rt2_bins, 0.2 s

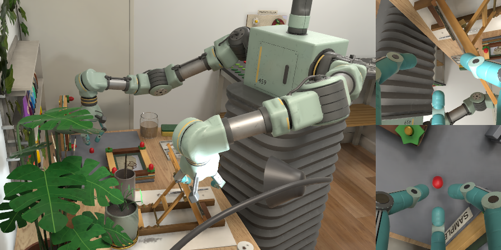R 551 -477 65, 0 0 -100, 94 -34 0, 29, tips 0 -22 147, 19 11 146, -20 11 147. L 506 156 235, -49 -45 -75, 87 -35 -36, 61, tips 0 39 147, 33 -19 146, -33 -19 146. Base. Camera 1058 807 763, -55 -72 -42, -81 58 6

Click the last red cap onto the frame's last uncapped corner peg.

0 128 128 123 128 128 128 204 128 128 128 128 128 128 128 128 128 128 128 128 128 128 128 145 128 128 128 128 128 128 128 128 128 128 128 128
